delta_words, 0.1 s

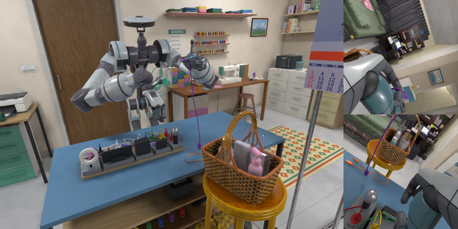R -87 390 951, 1 100 0, 45 0 -89, 9, tips 24 37 133, 26 79 135, 9 54 92. L 60 78 863, -62 -12 -77, -74 -22 63, 0, tips 24 -51 134, 27 -71 136, 8 -56 79. Base. Camera 576, -2 35 94, 100 4 0

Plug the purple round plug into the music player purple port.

R right 1 near 1 tipaway 0 open 1t500500500i500500500m500500500 L right 1 up 6 tipaway 0t501494497i501507497m500500500 B500500500
